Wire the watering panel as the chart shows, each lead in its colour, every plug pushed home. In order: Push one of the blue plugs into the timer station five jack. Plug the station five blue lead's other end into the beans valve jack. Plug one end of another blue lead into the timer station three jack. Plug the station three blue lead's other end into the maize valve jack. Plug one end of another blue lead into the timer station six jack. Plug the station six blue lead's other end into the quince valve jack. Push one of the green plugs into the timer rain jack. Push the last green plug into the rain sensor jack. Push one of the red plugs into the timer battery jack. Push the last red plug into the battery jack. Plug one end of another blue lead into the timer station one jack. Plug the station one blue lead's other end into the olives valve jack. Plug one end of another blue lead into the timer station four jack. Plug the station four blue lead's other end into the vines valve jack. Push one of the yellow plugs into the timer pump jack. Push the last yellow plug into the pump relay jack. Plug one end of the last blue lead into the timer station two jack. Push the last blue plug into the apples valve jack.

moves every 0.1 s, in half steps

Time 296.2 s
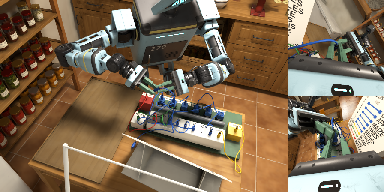C547 R513692435581543459454502411029e402684493 L515688434405517475470440574013e613713499

hold
hold
R487498506 L508494499
R470496512 L515486494
R448502515501498506500 L520472482502494500500
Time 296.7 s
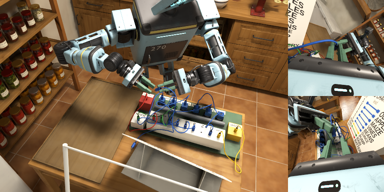C547 R509692437580543459454501411029e400683496 L517686433405517475470439574013e614712499

R430516509504494513500 L520462466504488501500
R422536492507492521500 L513452447508480499500
R420552478511490528500 L503446432510472499500
R421558472512488532500 L495446425510470499500
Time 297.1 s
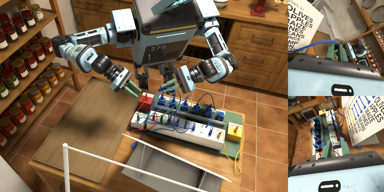C547 R492700435574558467460500408029e395679505 L519675421410519461458435564013e613703495

R419560470512486534500 L494446421508468499500
R423558470512488532500 L490446422506468497500
R429552473512490530500 L488448424503470494500
R446538479509492521500 L486456434501474494500
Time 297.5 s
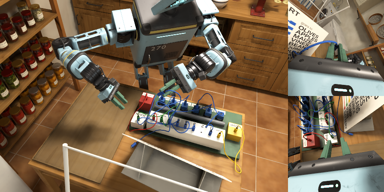C547 R476712429562576479469500405029e396681502 L517664405421523443444435551013e605687490

R467524488504494513500 L489464444501478496500
R485512494503498508500 L494476465500486498500
L498488484
L501496494500498500500
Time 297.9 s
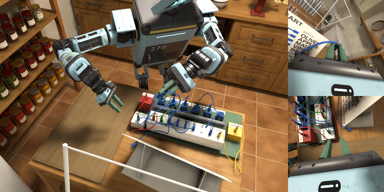C547 R473714428558579482470501405029e397682500 L516659398426524437439435546013e598679489

L500500498
hold
hold
hold
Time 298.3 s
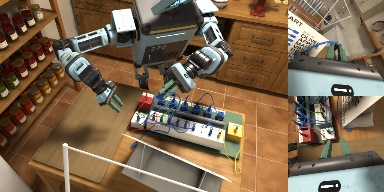C547 R473714428558579482470500405029e397682500 L516659398426524437439435546013e597679489

hold
B500500499
B498498491
B494493475
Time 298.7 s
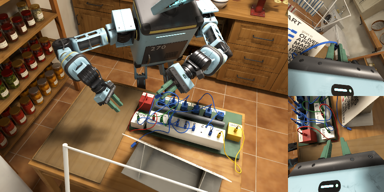C547 R470714429558579481468500405029e397682502 L512660398425524438440435547013e596679488

B490489458
R494500503498500498500 B486486445
B484484436
B484483433
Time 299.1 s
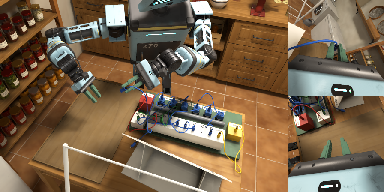C547 R439714446554579471453500412029e381682527 L475659408416524452449435557013e576679483

B484484435
B486485442
B489488454
B493492470
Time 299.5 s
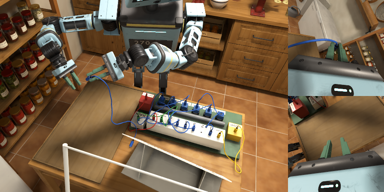C547 R413714466549578462439500421029e368682558 L442659424409524466459435564013e552679480

B497497486
hold
hold
hold
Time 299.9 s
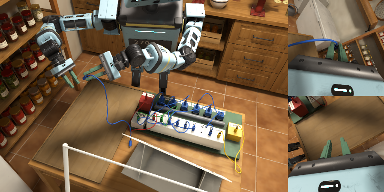C547 R412714467549579462438500421029e367682562 L441660424409524467460435565013e550679480

hold
hold
hold
hold
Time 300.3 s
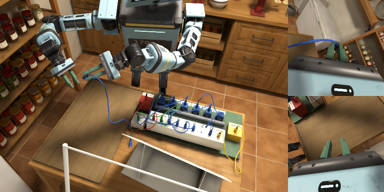C547 R412714467549579462438500421029e367682562 L441659424409524467460435565013e549679480

hold
hold
hold
hold
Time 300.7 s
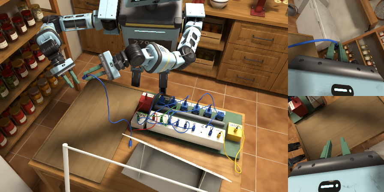C547 R411714467549579462438500421029e367682562 L440659424409524467460435565013e549679480

hold
hold
hold
hold
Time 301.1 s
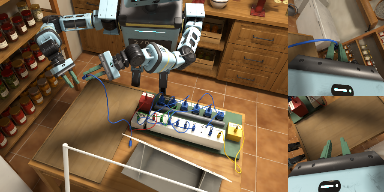C547 R411714467548579462438500421029e367682562 L440659424409524467460435565013e549679480

hold
L501490506
L502476512
L503458521
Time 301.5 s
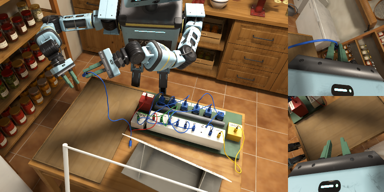C547 R411714467549579462438500421029e367682562 L441656426409524467460435564013e550678480

L505444527
L504436531
L504434531
L504434531
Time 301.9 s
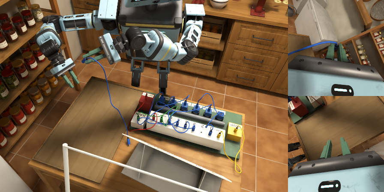C547 R411714467549579462438500421029e367682562 L442642433409524467460435565013e551670480

L502436529
L503436527
L503438525
L505438527
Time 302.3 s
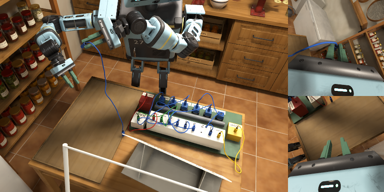C547 R411714467549579462438500421029e367682562 L442629438409524467460435564013e550661482

L503442525
L501454520
L500468514
L501482506
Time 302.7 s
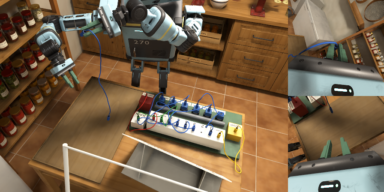C547 R411714467549579462438500421029e367682562 L443620442409524467460435564013e549654484

hold
hold
hold
hold
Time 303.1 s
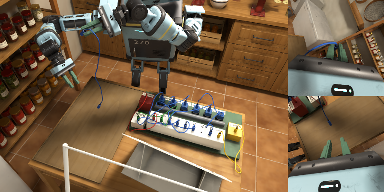C547 R411714467549579462438500421029e367682562 L443619442409524467460435564013e549654484

hold
hold
hold
hold
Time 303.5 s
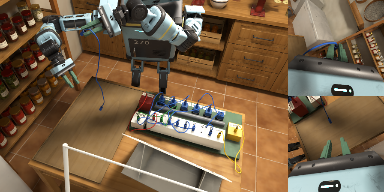C547 R411714467549579462438500421029e367682562 L443620442409524467460435564013e549654484

hold
hold
hold
hold
